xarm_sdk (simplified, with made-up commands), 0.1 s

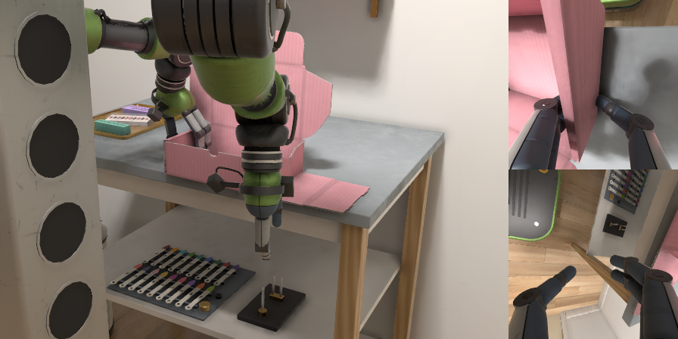R 270 -162 744, 42 12 -90, 83 34 44, 49, tips 0 -34 145, 12 32 146, -12 33 146. L 479 122 781, 16 -33 -93, 7 94 -32, 4, tips 0 11 144, 12 -11 146, -12 -10 146. Base. Camera -512 -556 1170, 83 45 -34, 48 -88 2
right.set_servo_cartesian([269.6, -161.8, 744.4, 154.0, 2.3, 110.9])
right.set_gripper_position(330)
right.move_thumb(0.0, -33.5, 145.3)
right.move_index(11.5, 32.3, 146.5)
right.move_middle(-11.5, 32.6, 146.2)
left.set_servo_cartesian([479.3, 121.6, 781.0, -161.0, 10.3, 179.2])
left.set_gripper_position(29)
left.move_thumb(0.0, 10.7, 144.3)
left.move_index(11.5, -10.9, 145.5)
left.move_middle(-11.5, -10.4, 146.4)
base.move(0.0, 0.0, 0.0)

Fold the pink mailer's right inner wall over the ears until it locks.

right.set_servo_cartesian([246.6, -197.9, 690.8, 156.2, 0.2, 89.5])
right.set_gripper_position(332)
right.move_thumb(0.0, -33.7, 145.3)
right.move_index(11.5, 31.9, 146.0)
right.move_middle(-11.5, 32.9, 146.3)
left.set_servo_cartesian([479.4, 121.8, 780.8, -160.9, 10.3, 179.2])
left.set_gripper_position(0)
left.move_thumb(0.0, -5.4, 137.3)
left.move_index(11.5, 2.8, 139.7)
left.move_middle(-11.5, 8.0, 137.7)
base.move(0.0, -0.2, 0.0)
